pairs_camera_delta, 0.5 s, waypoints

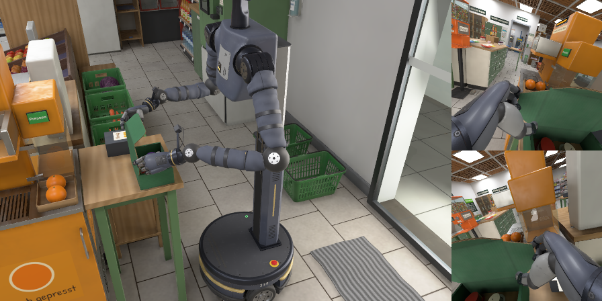R -429 -100 1759, -7 91 -41, -98 -14 -15, 31, tips 15 15 124, 15 79 125, 7 43 74, -10 40 66, -21 40 59. L -325 45 1532, -61 16 78, 76 -17 63, 31, tips 15 -15 124, 15 -78 126, 6 -43 74, -10 -40 66, -21 -39 59. Base. Camera 1017, -1 -84 -54

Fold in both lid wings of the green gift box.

R: position x=+32 y=+4 z=-6 rotation rx=-0.7 ry=+4.2 rz=+2.0 grip=-1 thumb thumb_x=+0 thumb_y=+0 thumb_z=+0 index index_x=+0 index_y=-1 index_z=+0 middle middle_x=+0 middle_y=+0 middle_z=-1 ring ring_x=+0 ring_y=+0 ring_z=+0 little little_x=+0 little_y=+0 little_z=+0 | L: position x=+19 y=-14 z=+22 rotation rx=+0.7 ry=-4.3 rz=-2.5 grip=-1 thumb thumb_x=+0 thumb_y=+0 thumb_z=+0 index index_x=+0 index_y=+0 index_z=+0 middle middle_x=+0 middle_y=+0 middle_z=+0 ring ring_x=+0 ring_y=-1 ring_z=+0 little little_x=+0 little_y=+0 little_z=+0 | base forward=+0 left=+0 turn_left=+0.0
